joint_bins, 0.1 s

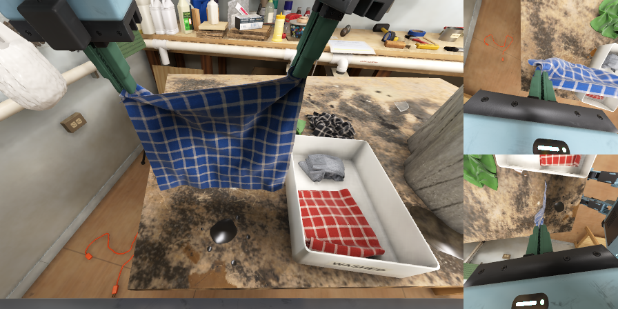R joints 147 31 -85 92 -58 98 -34, 455 -102 382, 5 19 -98, -98 -20 -9, 2. L joints 146 38 -81 108 107 -103 73, 441 161 364, 28 1 -96, 1 -100 0, 2. Torso joints 425. Base. Head 0 47. Camera 184 0 483, 68 0 -73, 0 -100 0

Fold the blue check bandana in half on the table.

128 129 128 130 128 127 129 0 128 129 128 131 128 129 130 6 128 128 128 128 128 128
